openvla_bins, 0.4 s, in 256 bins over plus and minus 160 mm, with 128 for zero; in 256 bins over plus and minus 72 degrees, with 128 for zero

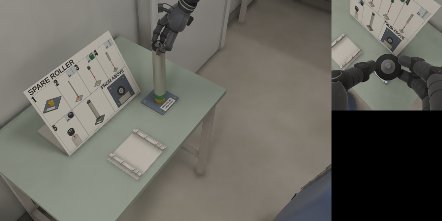R -22 -239 1299, -49 58 66, -6 -77 64, 39, tips 0 -30 176, 15 31 178, -15 31 178. Base. Camera 1170, 0 -63 -77

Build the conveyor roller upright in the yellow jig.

128 129 130 128 128 128 71 128 103 137 128 149 134 128 149 134 128 128 128
